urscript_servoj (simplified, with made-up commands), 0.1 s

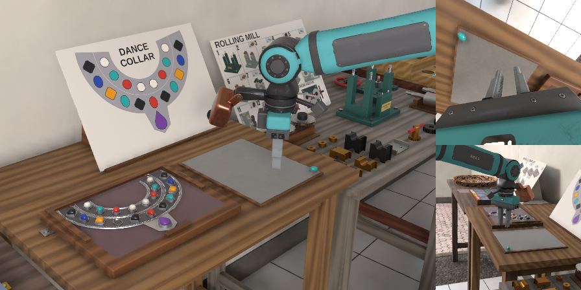R joints -8 -1 107 0 73 -11, 634 82 894, 0 1 -100, -32 95 1, 24. Camera 255 1126 1450, 40 -81 -43, -89 -45 1
servoj([-0.1395, -0.0121, 1.8753, 0.0074, 1.2761, -0.1867])
rq_move(199)

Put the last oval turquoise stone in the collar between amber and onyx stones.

servoj([-0.0282, -0.0735, 1.9619, 0.0024, 1.2464, -0.4712])
